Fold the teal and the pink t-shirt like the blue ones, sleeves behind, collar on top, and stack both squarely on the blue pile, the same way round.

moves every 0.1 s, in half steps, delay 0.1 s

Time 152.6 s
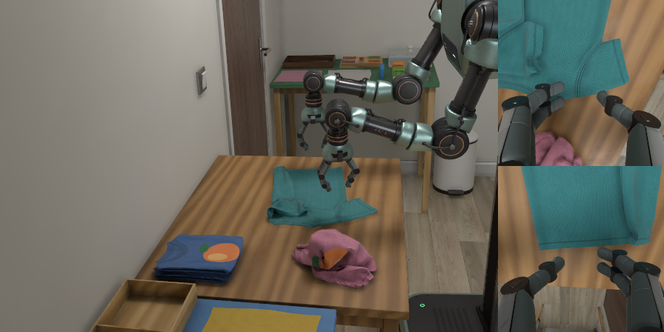C523 R556691729499600497401499510045t500469645i512530647m488530647e637643723 L564689640501599514600498503044t500531646i512470646m488470646e641651622

B478498499
hold
hold
hold
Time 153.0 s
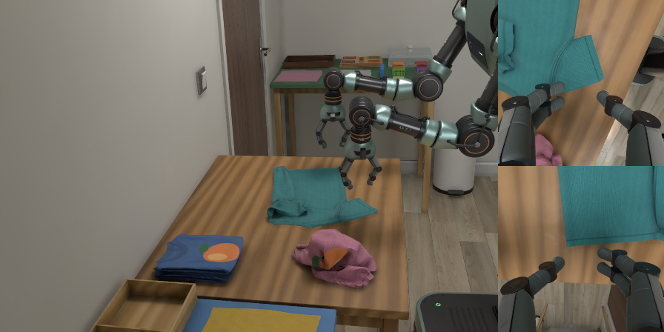C523 R564692729499600497401499511045t500469645i512530647m488530647e642643723 L571689640502599514600498503044t500531646i512470646m488470646e646651622

hold
hold
hold
hold
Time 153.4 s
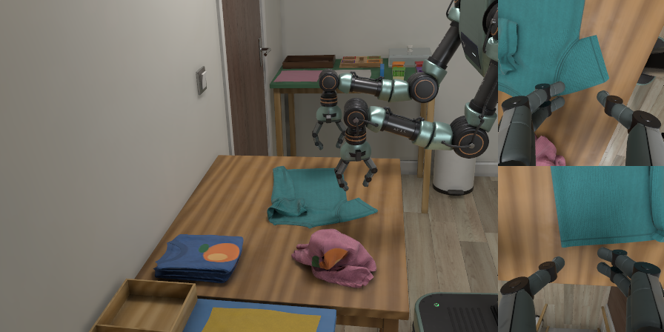C523 R563692729499600497401500511045t500469645i512530647m488530647e642643723 L570689640502599514600498503044t500531646i512470646m488470646e646651622

hold
R498500499
hold
R502498499 L502498499
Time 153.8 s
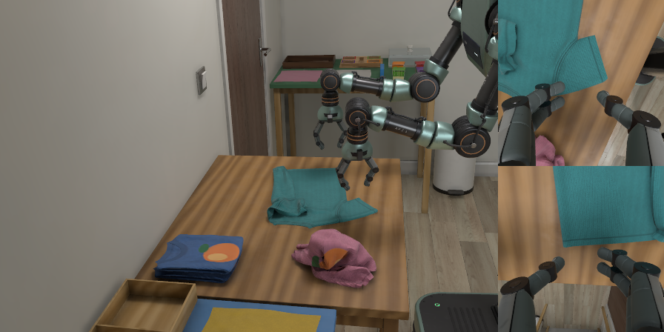C523 R563692729499600497401500511045t500469645i512530647m488530647e642643723 L570689640502599514600498503044t500531646i512470646m488470646e646651622

R500498500499500502500 L494498498499500502500
R494498500499500504500 L482498499499500504500
R486498498498500506500 L468498497500502508500
R480498496498502506500 L457498496499502510500
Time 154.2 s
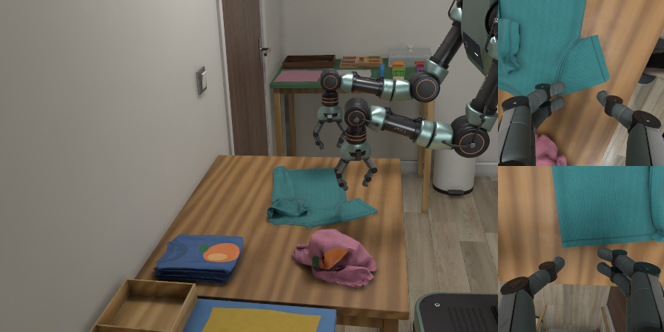C523 R562692728498600496401498511045t500469645i512530647m488530647e642643723 L567689640500599513600499503044t500531646i512470646m488470646e644650621

R478498497500502508500 L451498496498502512500
R478500497500502508500 L447498495498502512500
R476500495497500510500 L447500495498502514500
R475500494497500510500 L445500496498502514500
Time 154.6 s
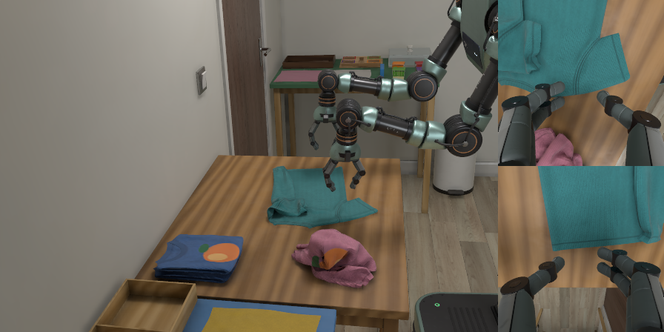C523 R557692728493600495401493512045t500469645i512530647m488530647e640642723 L557689638493599512600507501044t500531646i512470646m488470646e638648620

R474502496497502510500 L445500496498504514500
R472502496499502510500 L442498497498504514500
R472502496499502510500 L444500498498502514500
R473502494498500512500 L444500498497502516500
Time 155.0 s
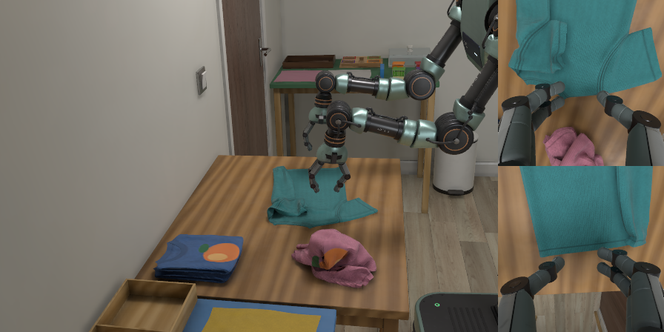C523 R550693727486599494402487513045t500469645i512530647m488530647e638640723 L544690638483598511599517499044t500531646i512470646m488470646e631645620

R472502496497500511500 L447502496497504516500
R472502496497502511500 L448502499497504516500
R470504495497502510500 L444502500497502516500
R469506493499502510500 L444504500497502516500
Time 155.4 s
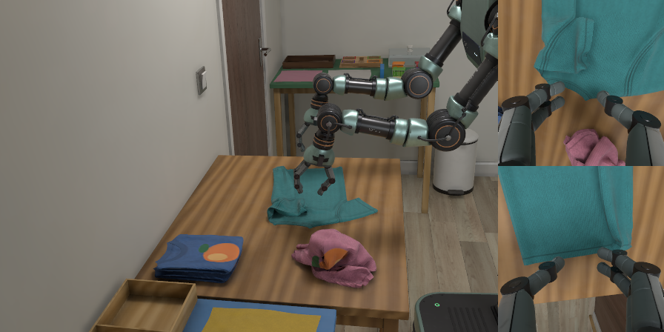C523 R544694726478597492403479514045t500469645i512530647m488530647e636639724 L532691637473596509596527496044t500531646i512470646m488470646e626642620

R467506492498500512500 L446504500497502516500
R469506493497502511500 L446506500497504516500
R468510495497502511500 L447510503497504516500
R466512494497502510500 L449514503498504514500
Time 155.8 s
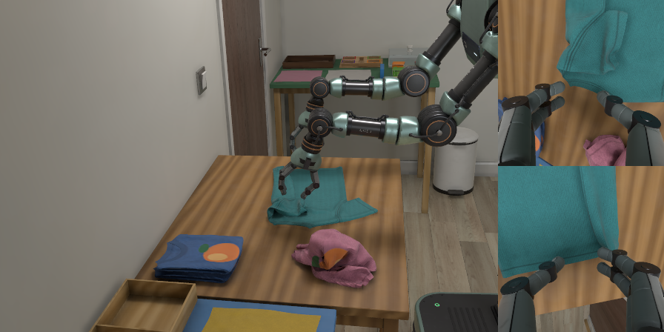C523 R537696724471595490405473515045t500469645i512530647m488530647e633637724 L520692637464593508593537494044t500531646i512470646m488470646e620638620

R467516492499502510500 L451520504498504512500
R469518493499502510500 L453526503497504511500
R473526492497502510500 L459536504496504513500
R476530495497504510500 L467540505498504514500
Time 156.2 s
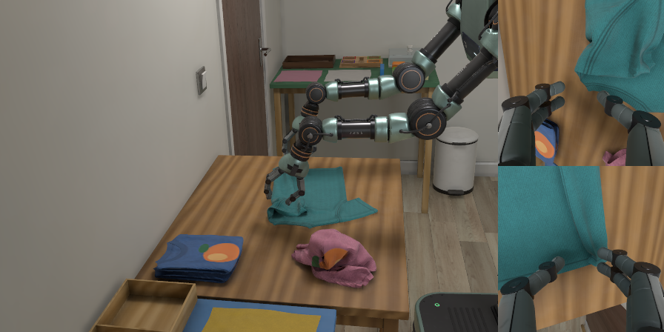C523 R529700722465593490407467517045t500469645i512530647m488530647e628633725 L509698637456590507589544490044t500531646i512470646m488470646e612632621

R489536497 L482542503499502510500
R498538499499502504500 L494540498
R502534501 L502534499499500504500
R504526501 L504526499
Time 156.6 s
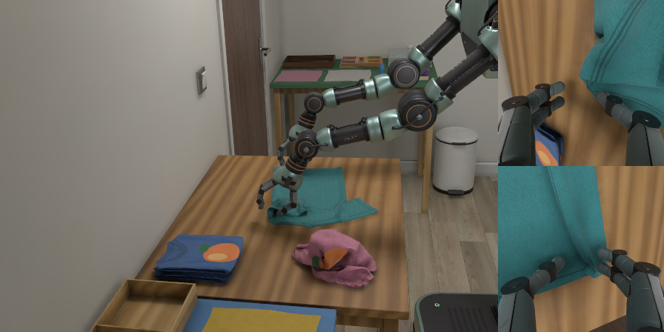C523 R526708722461592489409464519045t500469645i512530647m488530647e625629726 L505707638451587507586549489044t500531646i512470646m488470646e607627621

R504512499 L506512502
R504502499
L506500500
Lt500502500
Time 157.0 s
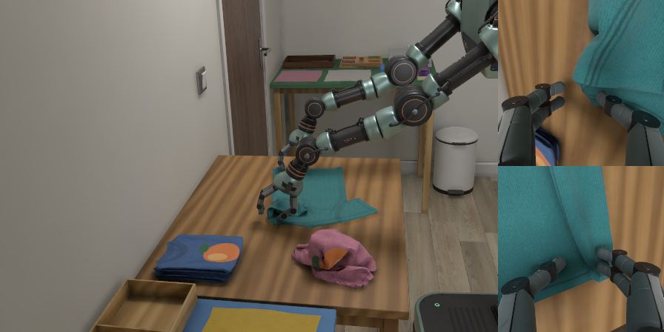C523 R526710722461591489409463519043t500470645i512530647m488530647e623628726 L505709638450586506586550488042t500529645i512470646m488470646e605625622

Lt500503500
hold
L505498497t500504501
Rt500498501 L504498495
L505500491
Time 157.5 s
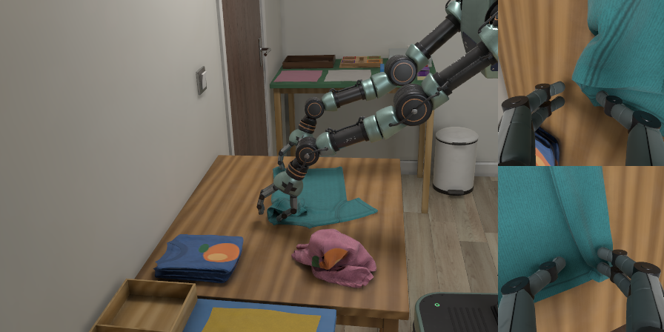C523 R526710722461591489409464519043t500470645i512530647m488530647e623628726 L505709638450586506586550488043t500530645i512470646m488470646e605625621

L503500489t500504501
L504500487
L503500484
L503500484t500504501
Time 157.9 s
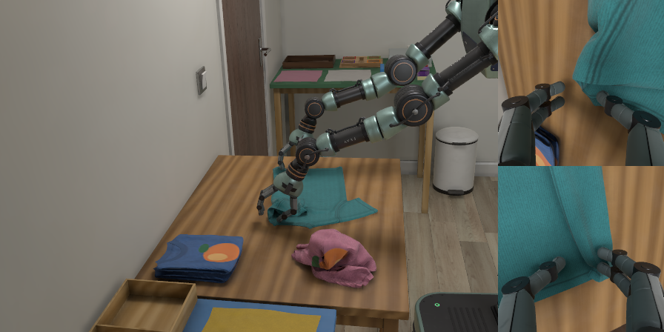C523 R526710722461591489409463519044t500470645i512530647m488530647e623628726 L505709636450586507586550489043t500530645i512470646m488470646e605625620

Rt500497501 L501500484
L502500486
L502500486
L503500489t500504501
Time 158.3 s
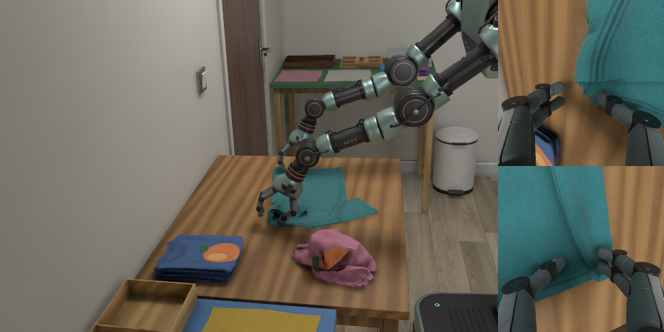C523 R526710722461591489409463519044t500469646i512530647m488530647e623628726 L504709633450587507586550489044t500531645i512470646m488470646e605625619

L503500490
hold
Rt500497500 L504500495t500504501
hold
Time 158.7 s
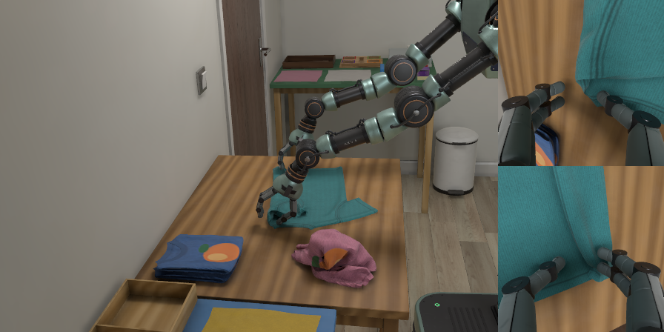C523 R526710722461591489409463519044t500469646i512530647m488530647e623628726 L504709632450587507586550489044t500531646i512470646m488470646e605625619

Lt500504501
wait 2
Lt500502500m500501500
L505496497t500495500i500505500m500505500
L506490495
L504480495t500495500i500505500m500505500
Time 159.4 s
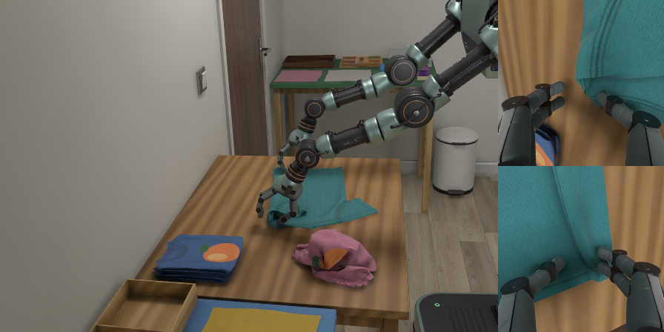C523 R526710722461591489409463519045t500469645i512530647m488530647e623628726 L504709632451587506586550489040t500529646i512472646m488472646e606627618

L505474497t500494500i500505500m500505500
L506470500t500494500i500505500m500505500
Rt500498501 L510470501t500495500i500505500m500505500
L514470508501500498500t500494500i500505500m500505500
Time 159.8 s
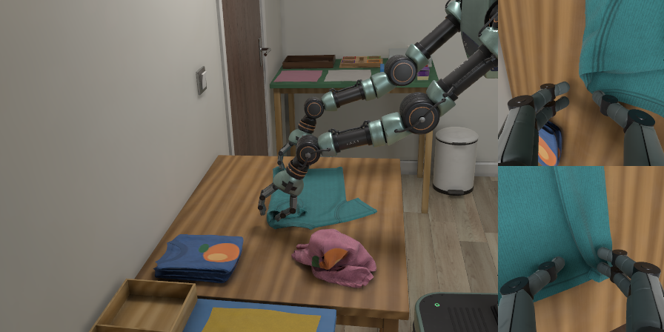C523 R526710722461591489409463519045t500469645i512530647m488530647e623628726 L505704631450587506586550488028t500523646i512478646m488478646e611631617

L516476517t500495500i500505500m500505500
L516482524499500498500t500495500i500505500m500505500
L518486524499500498500t500495500i500505500m500505500
L515488526499500496500t500495500i500505500m500505500
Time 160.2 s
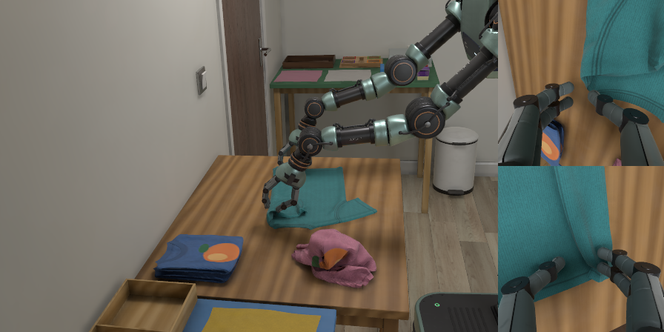C523 R526710722461591489409463519044t500469646i512530647m488530647e623628726 L508700635452587506586549488016t500517646i512484646m488483646e614634620

L513494527t500495500i500505500m500505500
L506502527i500504500m500505500
L501514523t500495498i500503499m500503499
L497520518t500499500i500502500m500502500
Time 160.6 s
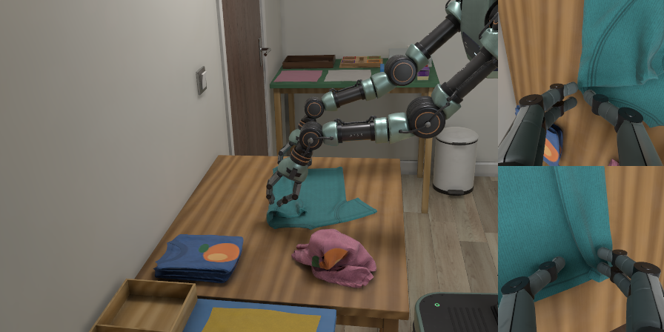C523 R526710722461591489409463519044t500469646i512530647m488530647e623628726 L509700640453588506587547488005t500511646i512489647m488489647e614633623

L497524511
L496526507
Rt500498500 L495526503t500501500
L494524500
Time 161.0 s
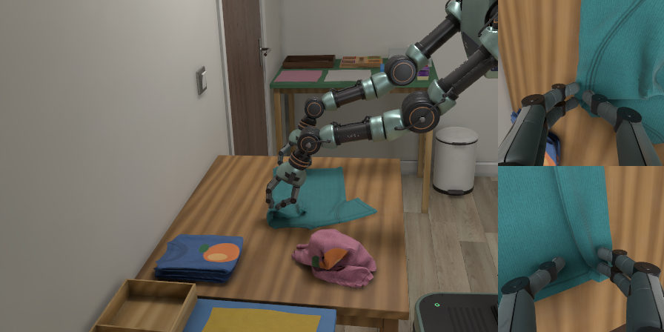C523 R526710722461591489409463519044t500469646i512530647m488530647e623628726 L508706643453588506587547488004t500511646i512490646m488490646e609629624

L494522498
L498516501
L502510501e455438505
Le467454505
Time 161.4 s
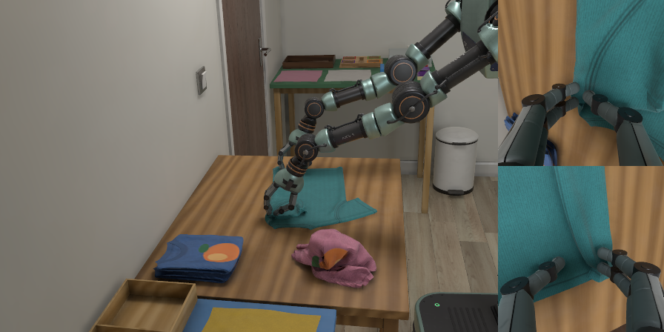C523 R526710722461591489409463519044t500469645i512530647m488530647e623628726 L506710643453588506587547488004t500511645i512490647m488490646e601619625

hold
hold
Rt500498501
hold
hold
